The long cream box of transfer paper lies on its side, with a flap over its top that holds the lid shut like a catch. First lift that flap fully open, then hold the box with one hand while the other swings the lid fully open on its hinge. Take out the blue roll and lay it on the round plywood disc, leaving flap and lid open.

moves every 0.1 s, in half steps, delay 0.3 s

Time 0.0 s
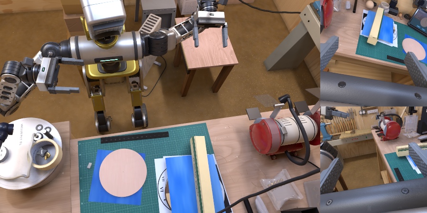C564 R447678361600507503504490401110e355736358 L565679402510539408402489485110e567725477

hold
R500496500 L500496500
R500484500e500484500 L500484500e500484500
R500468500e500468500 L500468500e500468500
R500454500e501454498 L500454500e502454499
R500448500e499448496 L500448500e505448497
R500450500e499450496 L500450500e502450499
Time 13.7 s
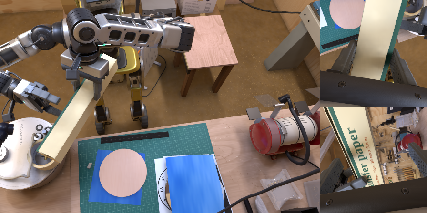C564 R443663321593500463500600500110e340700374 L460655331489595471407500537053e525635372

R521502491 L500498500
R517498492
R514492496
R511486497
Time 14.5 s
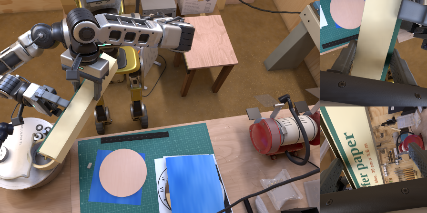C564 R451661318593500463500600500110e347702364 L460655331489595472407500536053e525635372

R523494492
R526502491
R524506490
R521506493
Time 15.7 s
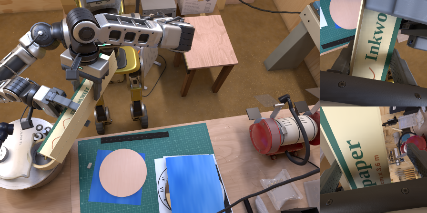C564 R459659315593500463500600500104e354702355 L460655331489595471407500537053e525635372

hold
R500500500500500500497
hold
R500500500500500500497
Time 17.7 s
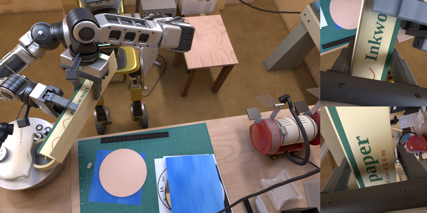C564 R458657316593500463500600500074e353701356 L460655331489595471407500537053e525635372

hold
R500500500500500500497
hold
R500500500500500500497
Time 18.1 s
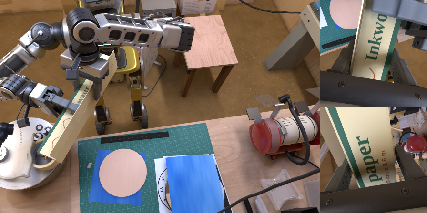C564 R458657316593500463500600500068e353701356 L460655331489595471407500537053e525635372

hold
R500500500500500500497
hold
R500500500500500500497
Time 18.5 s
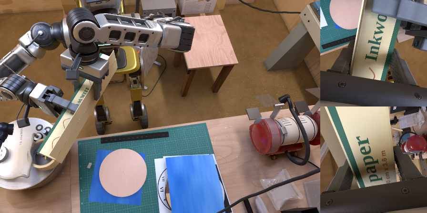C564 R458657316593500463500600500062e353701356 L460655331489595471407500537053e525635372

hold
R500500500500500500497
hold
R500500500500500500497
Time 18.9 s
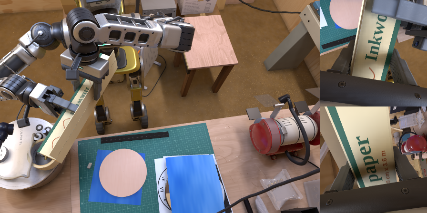C564 R458657316593500463500600500056e353701356 L460655331489595471407500537053e525635372

hold
R501498502500500500497
hold
R500500500500500500497
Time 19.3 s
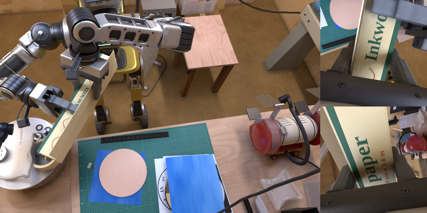C564 R458657316593500463500600500051e353701356 L460654331489595471407500537053e525635372

R500500500500500500497
R500500500500500500497
R500500500500500500497
R499498502500500500497
R500498500500500500497 L500502500500500500510
R500498500500500500497 L500502500500500500509
hold
R500500500500500500497
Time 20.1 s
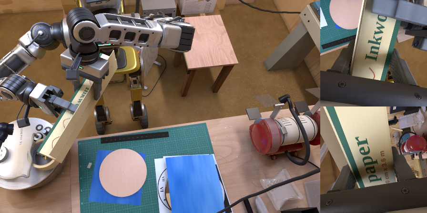C564 R458657316593500463500600500051e353701356 L460654331488595471407500537055e525635372

R500500500500500500497 L500498500
R500500500500500500497 L501488498493500502500
R500500500500500500497 L499478496488500505497
R499500502500500500497 L500466492481500507500
R500500500501500498497 L502460484474500509497
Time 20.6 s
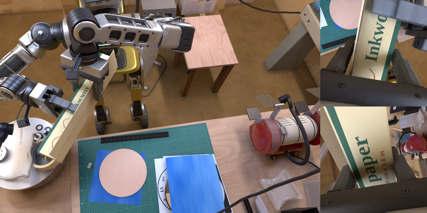C564 R458657316593500463500600500051e353701356 L460654331488595470407500537062e526635372

R500500500501500498497 L511468476470500512500
R502500501500500500500 L521482471471500513497
L520492473476500510500
R500500500 L512496479479500507497
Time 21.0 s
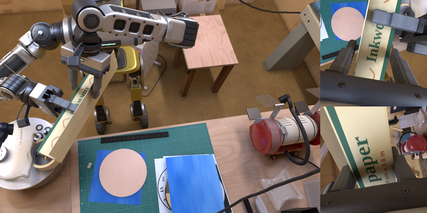C564 R458657316593500463500600500051e353701356 L460647329483588457407500537056e528633375

L503498488486500504500
L499500496493500504497
hold
L500500500498500499497
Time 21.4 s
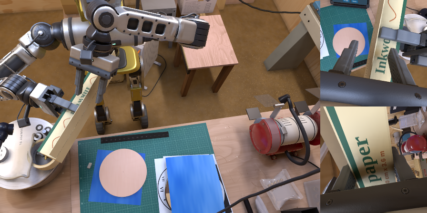C564 R458657316593500463500600500051e353701356 L463645323477578442407500537050e537635376

L500500500
L500500500500500500497
hold
L500500500500500500497
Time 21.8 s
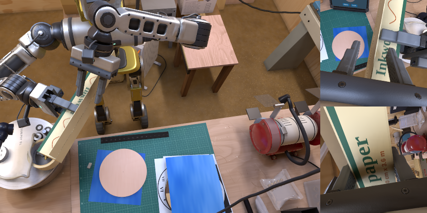C564 R458657316593500463500600500051e353701356 L463645323477577440407500537044e538635376

hold
L500500500500500500497
L500500500
L500500500500500500497
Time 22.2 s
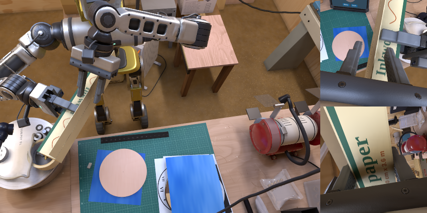C564 R458657316593500463500600500051e353701356 L463646323476577440407500537038e538635376

hold
L500500500500500500497
hold
L500500500500500500497
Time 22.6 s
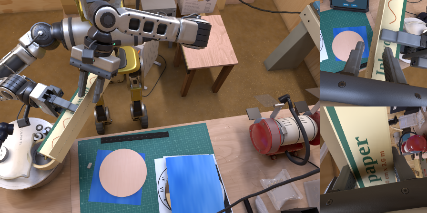C564 R458657316593500463500600500051e353701356 L463646323476577440407500537032e538635376

hold
L500500500500500500497
hold
L500500500500500500497
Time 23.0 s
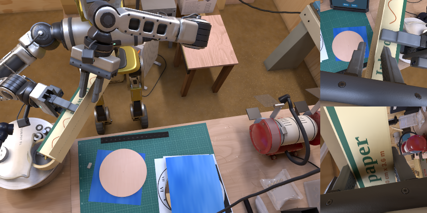C564 R458657316593500463500600500051e353701356 L463646323476577440407500537026e538635376

hold
L500500500500500500497
hold
L500500500500500500497
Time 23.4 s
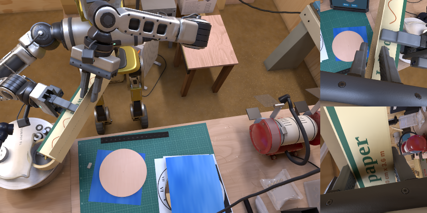C564 R458657316593500463500600500051e353701356 L463646323476577440407500537020e538635376

hold
hold
hold
R502500499503500505500 L504500499502500507500
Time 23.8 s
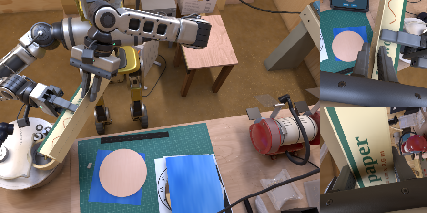C564 R458657316593500463500600500051e353701356 L463646323476577440407500537014e538635376

R502498499505500512500 L509502496506500516500
R505498497507500519500 L516504494509500526497
R507498498509500526500 L521504491512500530500
R507498498511500528500 L521504491513500535500
R504498499511500528500 L521506491515500535500
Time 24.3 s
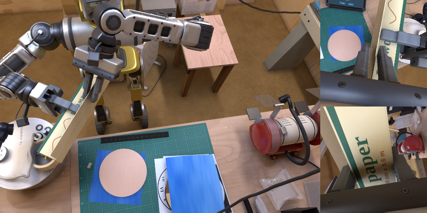C564 R458657315593508463492600503051e355698354 L465646322468576443408489537011e542638375

R504500499511500526500 L521508491515500535500
R504498499511500526500 L519510493513500535500
R507498498511500528500 L519512493513500535500
R507500498511500528500 L519512493513500535500
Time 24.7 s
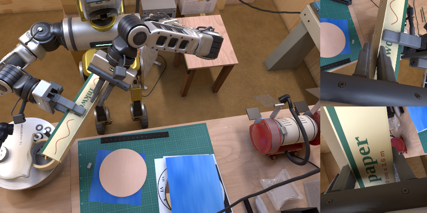C564 R459657315589530465472595511051e360690348 L470647320449571451414462534011e552647374

R505500497511500528500 L519514493513502533500
R504500499511500526500 L516514494513502533500
R504500499511500526500 L514516494513500533500
R505502497511500528500 L514518494513500533500
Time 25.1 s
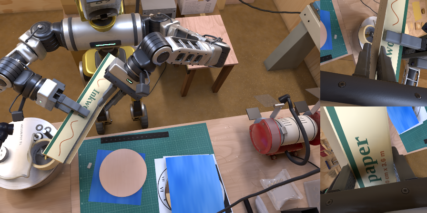C564 R461657315582548467455588518051e365683344 L473649319434562456425441530011e558655375

R505502497511500528500 L514518496513500533500
R507502498511502526500 L512518495512500530500
R506500500509502526500 L509518496511500528500
R504502499509500527500 L507518498509500526500
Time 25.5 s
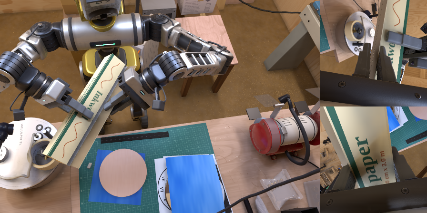C564 R462657314568568473437573525051e375671340 L477653318419546463444420522011e567669376

R504502499511500526500 L504516499509500526500
R505502497510500524500 L505516497510500524500
R502500499505500518500 L505512497508500517500
R501500498504500509500e507478506 L502506499504500509500
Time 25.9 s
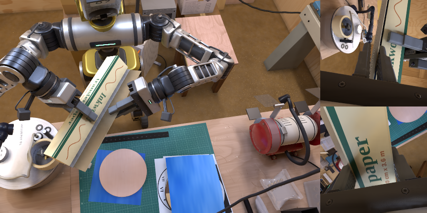C564 R463658314555581478425559530051e382665339 L478657317412534465459410516011e570676378

R498498501499500496500e481490509 L500504500
R496498501494500484500e462510508 L499504502501500502500
R495498503489500472500 L500504500501500502500
R495496503487500467500 L500502500501500502500
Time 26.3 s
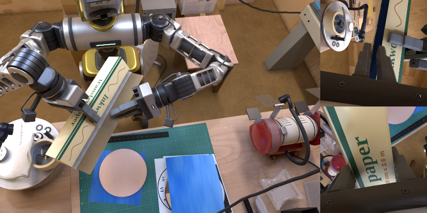C564 R463658314547586481420551532051e386659340 L479659317409525467469406512011e571683379

R493496502487500465500e449556504 L500502500
R493496502487500465500 L500502500501500502500
R493498502487500465500 L501504498
R493498502487500465500 L500504500499500502500
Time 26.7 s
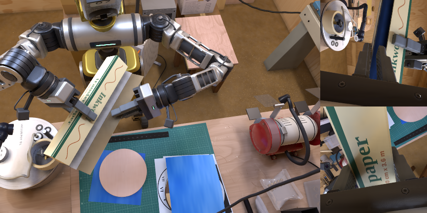C564 R462657314565571474434570526051e375667341 L479659317409524467471405511011e572684380

R493498504487498465500 L500504500499500502500
R493498502485500465500 L500504500501500502500
R493500502485500465500 L502504501501500502500
R493500504487500465500 L502502501501500502500
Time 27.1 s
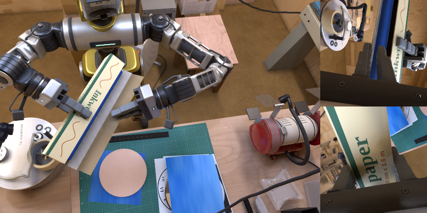C564 R461657315581550468454587519051e365679344 L479660317408523467473404511011e572685380

R493500504487500465500 L500504500
R493500502487500465500 L500506500
R493502502487498467500 L500508500
R493502502488500470500 L502506499
